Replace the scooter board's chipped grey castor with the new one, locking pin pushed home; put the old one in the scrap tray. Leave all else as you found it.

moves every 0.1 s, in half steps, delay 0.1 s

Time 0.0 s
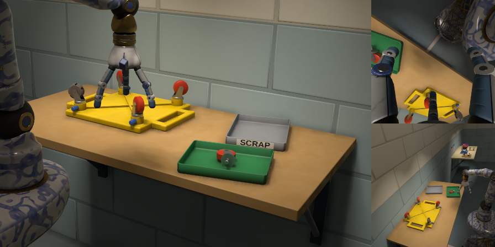C519 R463597574499600500409499542142t500418647i571541647m429541647e396518531

hold
R500494500
R500480500e500482500
R500464500e500464500
R500452500e500456500
R500450500e500458500
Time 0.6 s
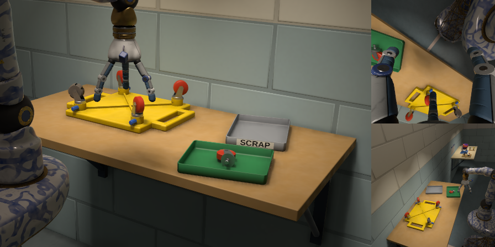C519 R463592574499600500409499542142t500418647i571541647m429541647e396514531

R500454500e500458500
R500460500e500458500
R500470500e502458501
R500486500e501472503
R500496500
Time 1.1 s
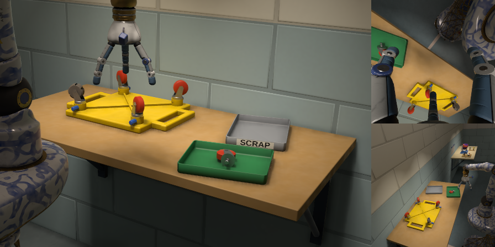C519 R463581574499600500409499542142t500418647i571541647m429541647e396503531

hold
hold
hold
B501499500
B505492500
B513480500
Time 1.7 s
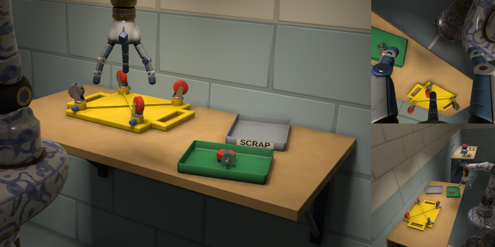C519 R463581574499600500409499542142t500418647i571541647m429541647e397501531

B520469500
B522466500
B518472500
B510486500
hold
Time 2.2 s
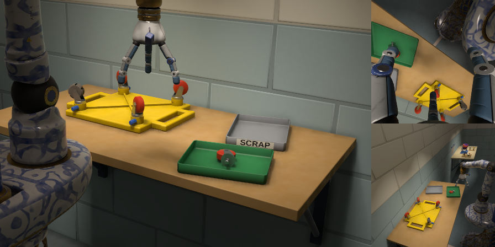C519 R480581576499600500409499542142t500418647i571541647m429541647e413501534

hold
hold
hold
hold
hold
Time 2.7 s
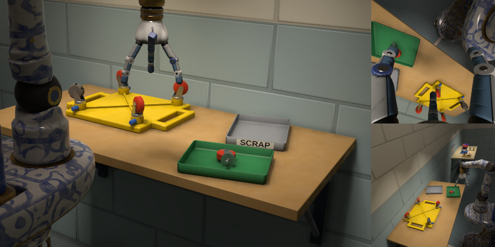C519 R481581576499600500409499542142t500418647i571541647m429541647e414501534

hold
hold
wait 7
R487506516499504497500t500504500i496498500m504498500
R474516533499508494500t500510500i492495500m508495500
R458524553499512494500t500512500i490494500m510494500
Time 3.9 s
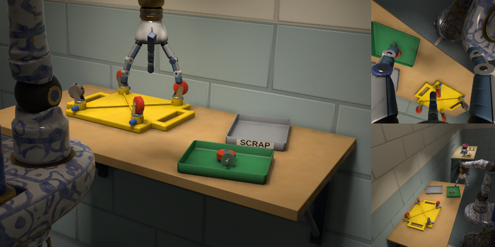C519 R479582579501600500410501544142t500421647i568539647m432539647e413501533

R445530569498516492500t500510500i491495500m509495500
R434538581499520487500t500507500i491495500m509495500
R428540587500522486500t500505500i491495500m509495500
R425542592503522485500t500505500i491495500m509495500
R425542592505522484500t500506500i491495500m509495500
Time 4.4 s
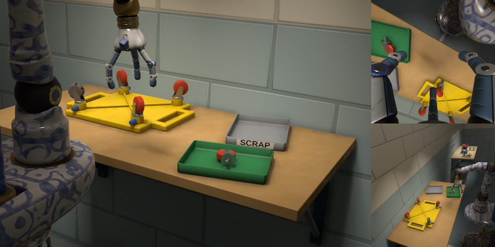C519 R465590596510599497418510556112t500435647i555532647m445532647e413501536

R425542592508522484500t500507500i491495500m509495500
R423544591511524483500t500508500i491495500m509495500
R425544592517526485500t500508499i490494498m510494498
R425542592522528485500t500508500i490494494m510494494
R424542589524532489500t500508500i490494490m510494490
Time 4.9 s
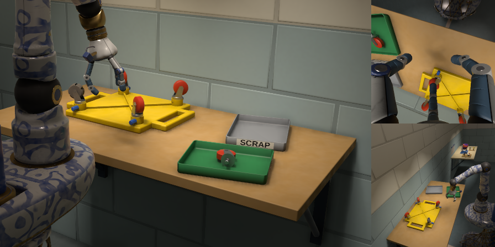C519 R446602620526597500435517574084t500445647i541524647m459524647e415501551

R424542589528534494500t500509499i490494488m510494488
R426544590533536498500t500511493i496498494m504498494
R427544589535536501500t500512489i496498495m504498495
R427542589536538507500t500512488
R428542591536542511500t500511496i494496496m506496496
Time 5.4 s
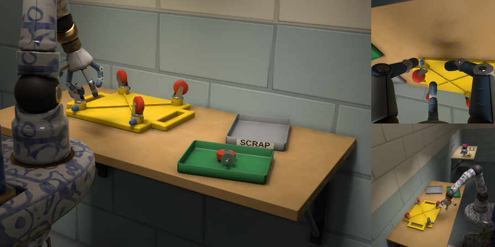C519 R426613644534593514463500593053t500462640i528517634m472516634e414505571

R428542591538544515500t500498502i500499500m500500499
R429542590539544521500t500498500
R433542587538544525500t500501496i500501500m500500501
R438546586535542528500t500507497i491495496m509495497
R457552577527534525500t500499500i501501500m499500500
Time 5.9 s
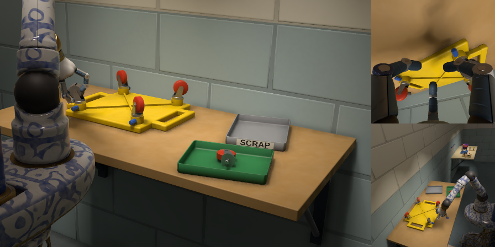C519 R405625670528590532509464593044t500469634i526515632m474515632e404516593

R478556562520522518500t500499499m497502501
R499548542511512509500i505503502m495503502
R507534526505504503500
R508518513
R505506503
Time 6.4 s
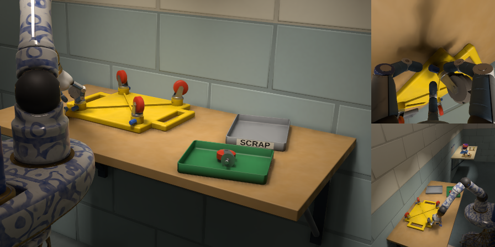C519 R401637682523589538527456586045t500469633i526515632m474515632e400524601

hold
hold
hold
R503510502t500501500i498499500m502499500
R506520506t500504500i496498500m504498500
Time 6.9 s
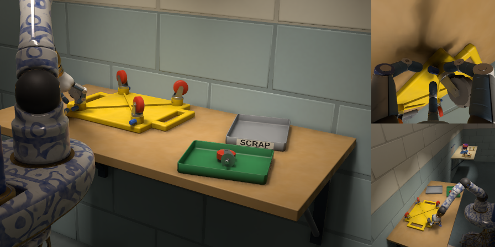C519 R401638683523589539527456586045t500469632i526515632m473515633e400524602

R508526510
R511524509t500504500i497498500m503498500
R511516512t500502499i498499499m502498499
R509510511t500506497i493496496m507496496
Rt500499500i499499500m501499500
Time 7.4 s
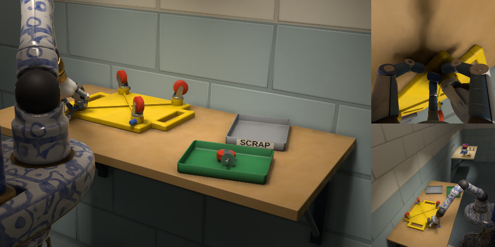C519 R404644685523589539527456586033t500475631i521512631m479512631e400529606

R502500501t500503499i495497498m505497498
Rt500499502i503502502m498502502
Rm497502502
Rt500501501i500500502m498502502
Rt500505501i497498501
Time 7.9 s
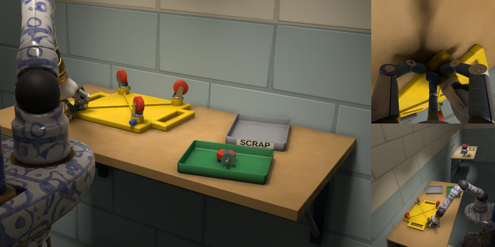C519 R404644686523589539527456586033t500476632i521512632m479512632e400529606

R500500500t500505500
Rt500505500i496497500
Rt500504500i496497500
Ri496497500
Rt500498500i496498500
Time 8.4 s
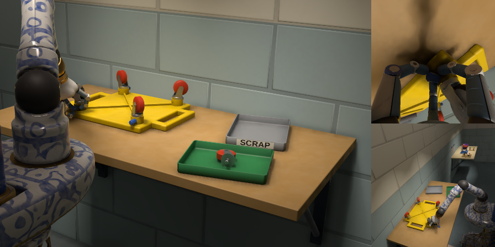C519 R404644686523589539527456586024t500482633i515509632m478513633e400529606

Ri496498500
Ri496498500
Ri496497501
Rt500502499i499499499m503498499
Rt500507496i492495494m510494494
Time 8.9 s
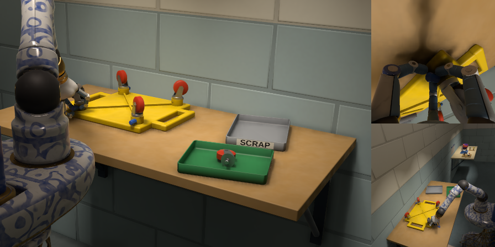C519 R404643686523589539527456586022t500480633i511507633m478512633e400529606

Rt500513492i486491486m518490488
Rt500516489i481488481m521488483
Rt500510494i485492488m516491489
Rm515493490
Rt500511493i484493488m517493489
Rt500513492i482492486m519492488
Rm519492487
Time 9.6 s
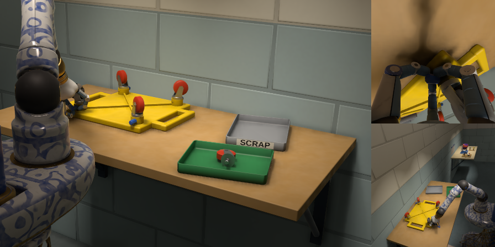C519 R404644686523589539527456586014t500485631i509504630m482508630e399529606

Rt500506504
Rt500509505
Rt500510503
Rt500509500i482495485m519494487
Rt500508500m519495488
hold
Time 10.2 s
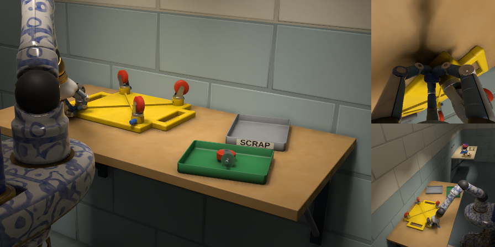C519 R404644686523589539527456586010t500490637i509502630m482507630e400529606

Rt500508500m519496488
Rt500507500
hold
hold
R499502497504498493500
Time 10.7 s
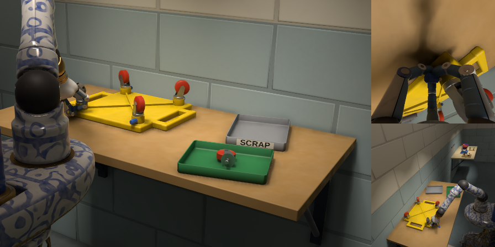C519 R404644686523589539527456586007t500493639i509502630m482507630e400529606

R497502493509498487500
R494504491511498483500
R492502490509498482500
R491502489508498484500t500506499
R491502489510498485500
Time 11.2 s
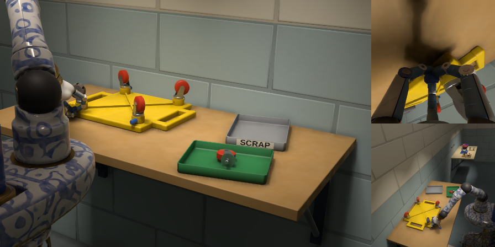C519 R404644684533583545520447583006t500495640i509502630m482507630e388530604

R491502489511498483500t500505499
R491502489509498482500
R491500489509498482500
R493500488511498483500
R493502488511498483500
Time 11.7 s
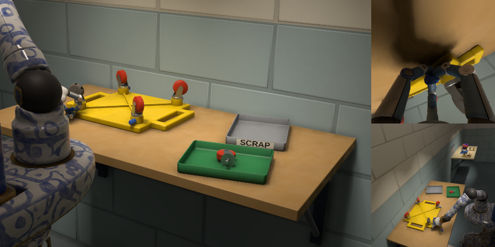C519 R403644682544573552511438578005t500496641i509501629m482507630e372535598

R491502489508496484500
R491500489508496484500
R492500490510496485500
R493500493507498490500t500505499
R496500495503498495500t500506499
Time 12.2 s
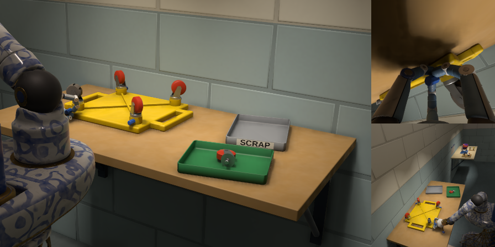C519 R402644680551562559500431573005t500496641i509501629m482507630e358543592

Rt500507500
Rt500507500
R499498502
hold
hold
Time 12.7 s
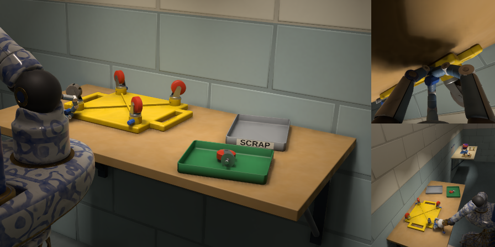C519 R401643680551562560499431572003t500500644i509501629m482507630e356544591

hold
R500498500498500503500t500503498i489497492m512496493
R500498500494500508500t500501500i498499499m503499499
R500498500491502518500t500499500i500501500m500501500
R500498500487504527500t500498500i501502500m499502500
R502498501484504532500t500497500i501502500m499502500
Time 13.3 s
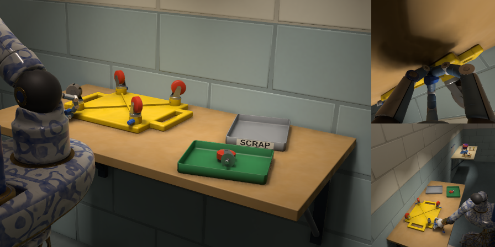C519 R401644680546569555507435576005t500499644i510500629m481507631e366537595

R502496501482504534500t500497500i501502500m499501500
R502494501484502532500t500487497i506507502m494506501
R498492499487502527500t500482493i513512502m490509505
R493488488491502518500t500483493i514512502m488509508
R487478480t500487493i508507502m493505505
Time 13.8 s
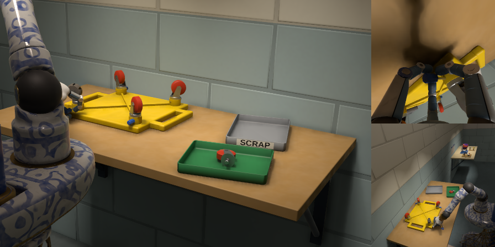C519 R400643679528585545523449583023t500487641i516507631m475512632e387528600

R487456480i502502501m498502500
R493434488t500497497i499499501m502500497
R504428505492498504500t500499498m503499496
R507432522482494510500m504498497
R512438537475492512500i499500500m504498498
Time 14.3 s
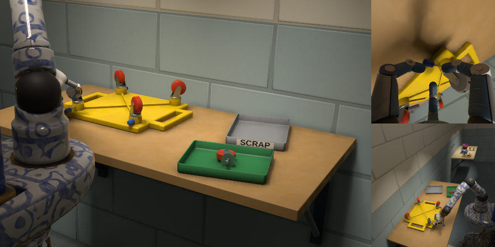C519 R398631676525588542525453585041t500474633i523513633m471517635e396519594

R513444542471490515500m504498499
R514448545468490515500m504498499
R517454547467490517500
R517462547469490518500
R516470544470490516500
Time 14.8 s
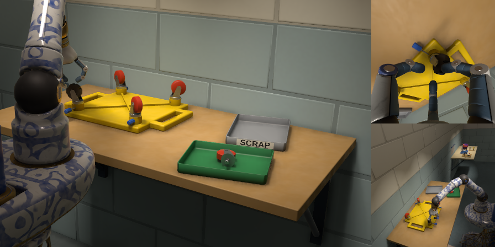C519 R401615688509598515521483596037t500474633i522513633m476514632e415527606

R513480535478492512500m501499500
R509490523485494509500
R505496511
R502500504497500501500
hold
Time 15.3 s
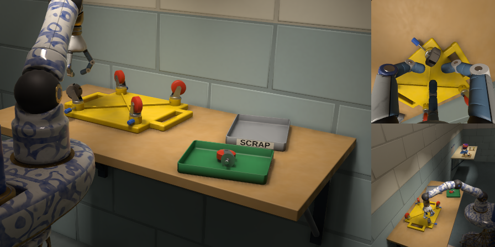C519 R403611694500600500516500599036t500474633i522513633m477513632e418537614

hold
hold
Rt500493506i506503506m494503506
Rt500481512i521512514m479512514
Rt500459515i533519515m467519515
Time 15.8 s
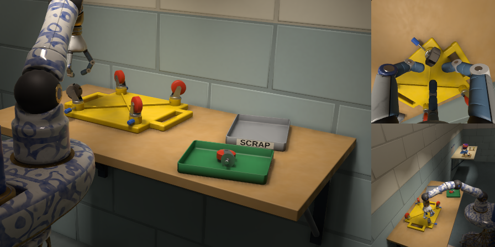C519 R403611694500600500517500599043t500470636i526515636m474515636e417538615

Rt500458509i537522508m463522508
Rt500465501
Ri517510498m483510498
hold
hold
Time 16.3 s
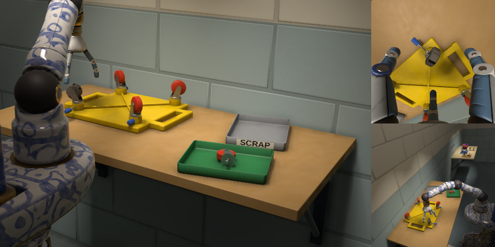C519 R403611694500600500517500599142t500419647i569540648m431540647e417537615

R496514499500502500500t500505500i499499500m502499500
R493532500500504500500t500513500i493496500m508495500
R492546502500506500500t500513500i490494500m510494500
R493550500t500509499i492495499m509495499
R496544499500502500500t500505499i492495499m509495499
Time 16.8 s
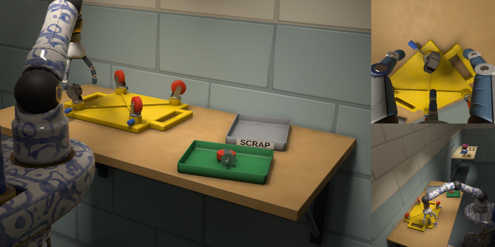C519 R401619694500600500520500598125t500431647i562536648m438535647e417539616

R498532499t500504499i492495499m509495499
R500516500t500504500i491495500m510494500
Rt500506500i490494500m511494500
Rt500507500i489494500m511494500
Rt500508500i490494500m511494500
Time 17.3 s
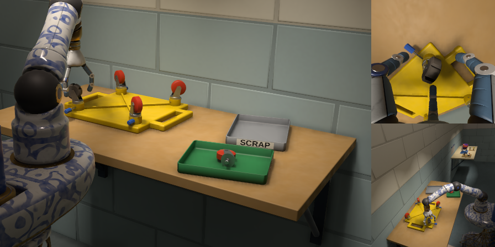C519 R401625694500600500520500598094t500441646i547527647m455526646e417541617

Rt500501500i496498500m504497500
Rt500501500i496498500m504497500
Rt500502500i496498500m504497500
Rt500505500
Rt500506500i496497500m504498500
Rt500505500i496497500m504498500
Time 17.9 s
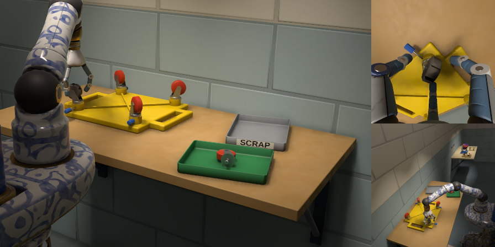C519 R401624694500600500520500598079t500446646i540523647m463521646e417541617

Rt500505500i496497500m504498500
Rt500505500i495498500m504498500
Rt500505500i495498500m504498500
Rt500505500i495498500m504498500
Rt500505500i495497500m504498500
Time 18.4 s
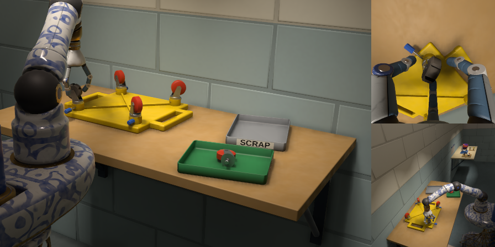C519 R401624694500600500520500598065t500454646i534520647m468518647e417541617

Rt500505500i495497500m504498500
Rt500505500i495497500m504498500
Rt500505500i495497500m504498500
Rt500505500i495497500m504498500
Rt500505500i495497500m504497500
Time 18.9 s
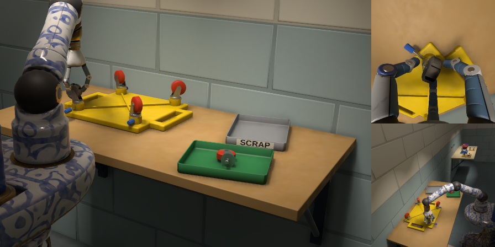C519 R401624694500600500520500598051t500461647i526516647m473516647e417541617

Rt500505500i495497500m504497500
Rt500505500i495497500m504497500
Rt500505500i495497500m505497500
Rt500505500i495497500m505497500
Rt500505500i495497500m505497500
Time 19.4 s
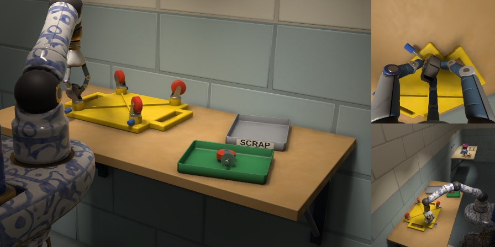C519 R401624694500600500520500598036t500469646i520512647m479513647e417541617

Rt500499500i499499499m505496499
Rt500499500m506496499
Rm506495499
Rm506496499
Rt500503499i497498499m504496498
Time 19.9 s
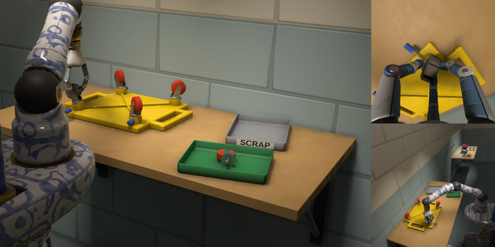C519 R401624694500600500520500598032t500469647i518511647m482511648e417541617

Rt500512496i487492494m514490492
Rt500520492i478487487m523485485
Rt500523490i475485484m527483481
Rt500519493i481488488m521485486
Rt500515494i484490491m518487489
